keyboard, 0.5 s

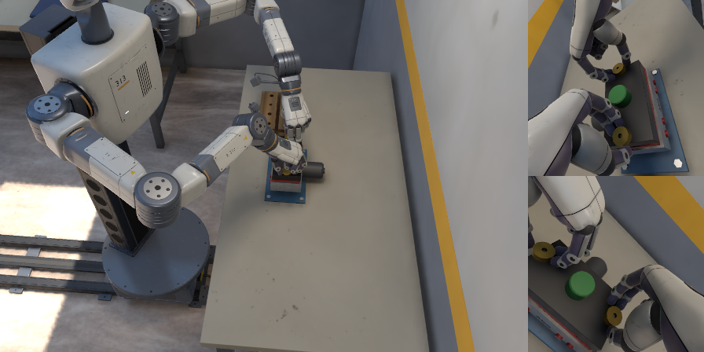R 70 1039 881, 1 100 0, 99 0 10, 25, tips 6 26 123, 23 66 124, 5 66 125, -10 43 56, -22 42 51. L 83 1040 1011, 0 100 1, -26 -1 96, 24, tips 17 -26 124, 24 -67 125, 5 -63 124, -10 -43 56, -22 -41 51. Base. Camera 1144, 0 77 63, 100 0 0

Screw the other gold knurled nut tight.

R> a1 s1 q40 thumb 4 0 1 index 0 2 1 ring 0 -2 3 little 0 0 2 L> a1 w1 q40 index -1 0 0
